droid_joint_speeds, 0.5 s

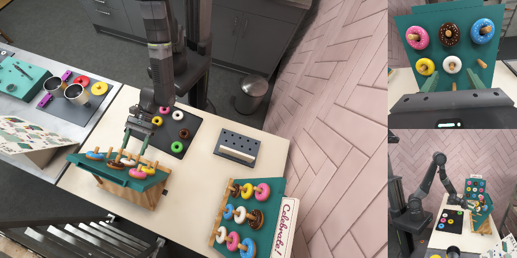R joints -37 37 112 30 -41 -16, 560 217 188, 89 26 -37, 28 -96 -1, 68. Torso joints 531. Base. Camera 597 552 888, -32 -26 -91, -60 80 -1

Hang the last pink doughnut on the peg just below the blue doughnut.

[0.09, -0.26, 0.41, -0.48, 0.48, 0.45, 0.38, 0.000, 0.000, 0.000, 0.000]
